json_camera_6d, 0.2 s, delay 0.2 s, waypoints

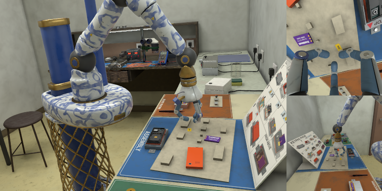R 195 98 976, 15 94 31, -31 -25 92, 26, tips 0 -22 133, 18 11 133, -18 11 133. Base. Camera 474, -10 -94 -32
{"arm": {"position": [0.195, 0.098, 0.976], "rotation": [-0.938, 0.237, -0.252, -0.310, -0.249, 0.918], "gripper": 0.026, "thumb": [0.000, -0.022, 0.133], "index": [0.018, 0.011, 0.133], "middle": [-0.018, 0.011, 0.133]}, "base": [0.000, 0.000, 0.000]}

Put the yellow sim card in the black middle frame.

{"arm": {"position": [0.189, 0.118, 0.985], "rotation": [-0.944, 0.196, -0.266, -0.313, -0.276, 0.909], "gripper": 0.011, "thumb": [0.000, -0.019, 0.130], "index": [0.012, 0.007, 0.129], "middle": [-0.011, 0.006, 0.129]}, "base": [0.000, 0.001, 0.000]}
